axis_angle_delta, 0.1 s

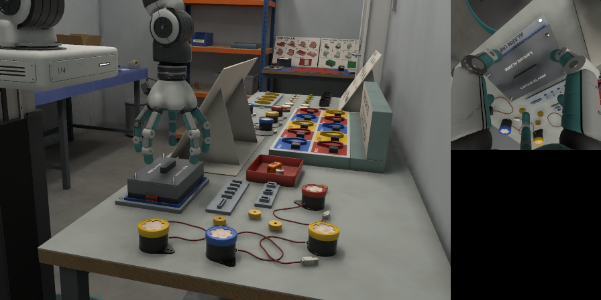R 423 -48 905, 0 -1 -100, 100 4 0, 132, tips 0 -74 147, 71 -23 147, 44 60 147, -44 60 147, -71 -23 147. Base. Camera 758 -904 1168, -24 93 -28, 97 26 4

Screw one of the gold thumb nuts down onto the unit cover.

position: 0.9 -0.6 0.2; rotation: -0.01 0.02 1.00 3.0; gripper: 11.7; thumb: 0.0 0.4 0.0; index: -1.0 0.3 0.0; middle: -0.6 -0.9 0.0; ring: 0.6 -0.9 0.0; little: 1.0 0.3 0.0
